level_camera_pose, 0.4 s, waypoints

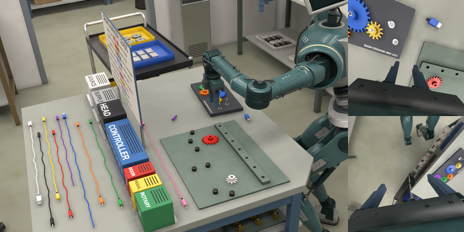R 381 634 1999, 0 100 0, -38 0 -92, 110. L 97 896 1559, 0 100 1, 35 1 -94, 36. Base. Camera 986, -4 52 85, 100 8 0
R595659750500600500462500408110 L524724640500600501535501406036 B500500500

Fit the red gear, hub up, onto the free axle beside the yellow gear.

L517728602499600501532501405036
